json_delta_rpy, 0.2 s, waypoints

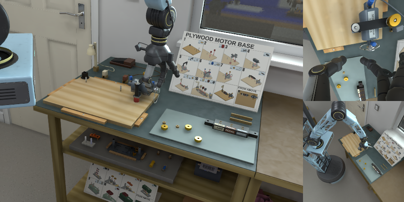R 614 198 117, 2 2 -100, 81 59 3, 39, tips 0 -32 176, 30 124 157, 0 30 178, -30 125 157. Base. Camera 206 -774 615, 33 81 -48, 94 -33 8

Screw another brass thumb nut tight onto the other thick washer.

{"arm": {"position": {"x": -1.9, "y": -51.0, "z": -13.6}, "rotation": {"roll": -0.3, "pitch": 0.3, "yaw": -3.5}, "thumb": {"thumb_x": 0.0, "thumb_y": -0.1, "thumb_z": 0.1}, "index": {"index_x": 0.0, "index_y": -0.1, "index_z": 0.1}, "middle": {"middle_x": 0.0, "middle_y": -0.5, "middle_z": -0.1}, "ring": {"ring_x": 0.0, "ring_y": -0.7, "ring_z": 0.5}}}
